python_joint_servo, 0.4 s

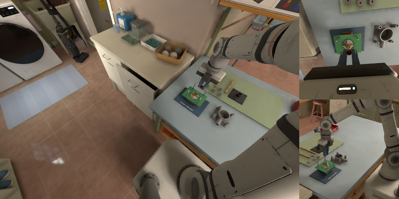R joints -33 14 110 0 56 33, 447 248 161, 0 -1 -100, 0 -100 1, 14. Torso joints 489. Base. Camera -27 198 626, 38 37 -85, 69 -72 0
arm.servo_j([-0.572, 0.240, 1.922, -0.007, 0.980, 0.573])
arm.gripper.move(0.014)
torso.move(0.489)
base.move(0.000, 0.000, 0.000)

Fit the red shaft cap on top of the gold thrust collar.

arm.servo_j([-0.585, 0.244, 1.934, -0.002, 0.964, 0.583])
arm.gripper.move(0.009)
